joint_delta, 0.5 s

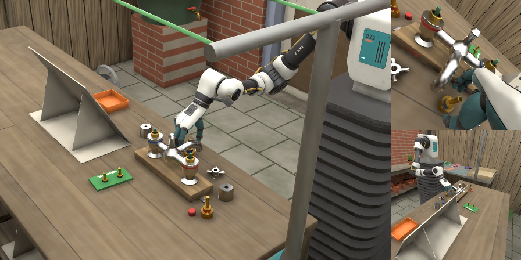R joints 3 34 107 25 -71 16, 463 -388 47, 0 0 -100, 99 -11 0, 55, tips 15 12 124, 24 81 125, 6 82 125, -10 40 66, -22 39 59. Torso joints 400. Base. Camera 1471 617 949, -62 -60 -51, -71 71 2

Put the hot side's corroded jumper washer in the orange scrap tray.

R513541547532451533501t500500500i500500500m500500500r500500500l501501500 B500500500
